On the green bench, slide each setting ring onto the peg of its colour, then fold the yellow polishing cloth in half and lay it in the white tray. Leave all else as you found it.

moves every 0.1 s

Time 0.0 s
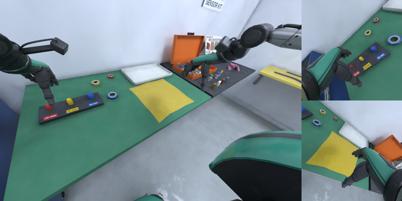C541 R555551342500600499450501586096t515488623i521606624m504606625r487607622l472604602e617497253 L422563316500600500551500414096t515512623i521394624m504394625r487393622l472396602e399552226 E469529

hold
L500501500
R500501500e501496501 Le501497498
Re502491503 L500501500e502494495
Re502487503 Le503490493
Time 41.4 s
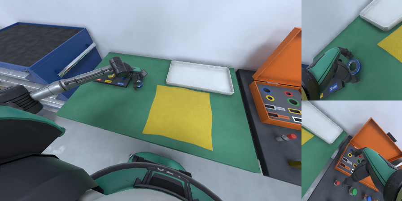C557 R630569284500600499527501596096t515488623i524605624m506606625r490540566l479539560e616497180 L478611353500600500471500404072t515497625i523410626m506409625r490460566l479461559e398557283 E516549

L499496500
L499489500
L500481500
L500478499
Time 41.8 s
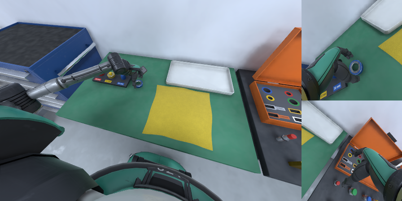C557 R629569284500600499527501596096t515488623i524605624m506606625r490540566l479539560e616497180 L477606353500600500472501404072t515497625i523410626m506409625r490460566l479461559e398556283 E516549

L500483499
L500489500
L500494500e499495502
hold
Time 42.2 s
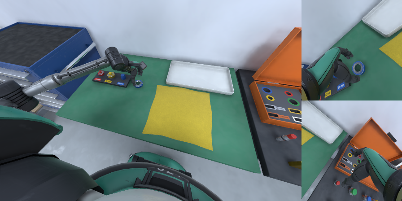C557 R629569284500600499527501596096t515488623i524605624m506606625r490540566l479539560e616497180 L477602353500600500472501404072t515497625i523410626m506409625r490460566l479461559e397554284 E516549

hold
L500500500
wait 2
L500508500
L501516500
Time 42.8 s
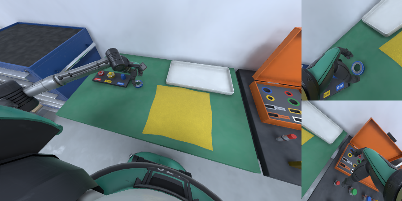C557 R629569284500600499527501596096t515488623i524605624m506606625r490540566l479539560e615497180 L477603353500600500471500404072t515497625i523410626m506409625r490460566l479461559e397554284 E516549

L500519500
L500518500
L500514499
L500509500
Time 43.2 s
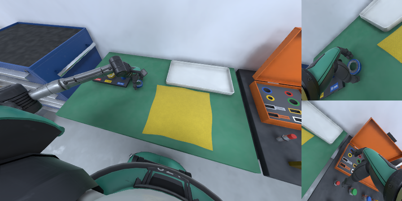C557 R629569284500600499527501596096t515488623i524605624m506606625r490540566l479539560e616497180 L478611353500600500471500404072t515497625i523410626m506409625r490460566l479461559e398556283 E516549

L500505500
hold
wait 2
L499496500t501499500m500500501
L499490500
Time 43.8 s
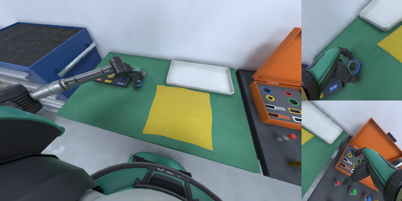C557 R629569284500600499527501596096t515488623i524605624m506606625r490540566l479539560e616497180 L478611353500600500471500404073t514497625i523410626m506409625r490460566l479461559e398556283 E516549

L500482500
L500478499
L500481500
L500488500
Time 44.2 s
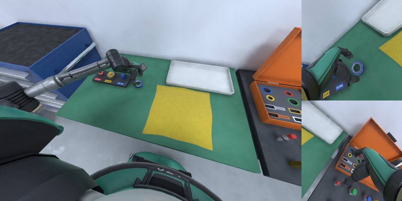C557 R629569284500600499527501596096t515488623i524605624m506606625r490540566l479539560e615497180 L478603353500600501472501404072t515496625i523410626m506409626r490460566l479461559e398554284 E516549

L500495500
L500498500
hold
hold
hold
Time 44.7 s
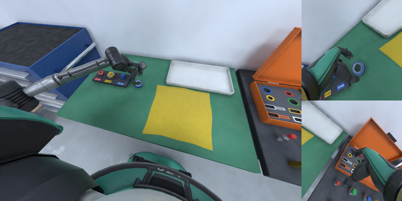C557 R629569284500600499527501596096t515488623i524605624m506606625r490540566l479539560e616497180 L478602353500600500472500404072t515496625i523410626m506409626r490460566l479461559e398554284 E516549

L500507500
L500515499
L500519499
L500517499
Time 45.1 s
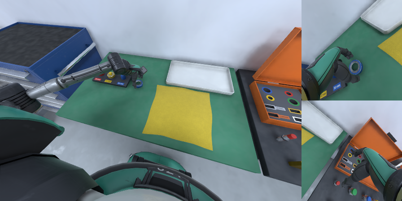C557 R629569284500600499527501596096t515488623i524605624m506606625r490540566l479539560e616497180 L478608353500600500471500404072t515496625i523410626m506409626r490460566l479461559e398555283 E516549

L500512500
L500508500
L500504500
hold
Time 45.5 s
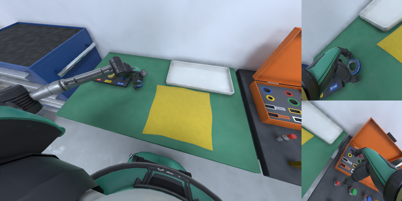C557 R629569284500600499527501596096t515488623i524605624m506606625r490540566l479539560e615497180 L478611353500600500471500404072t515496625i523410626m506409626r490460566l479461559e398557283 E516549

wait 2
Lt500495500i500503500m500505500
Lt500490500i500509500m500511500
Lt500489500i500510500m500512500
Lt500489500i500510500m500511500
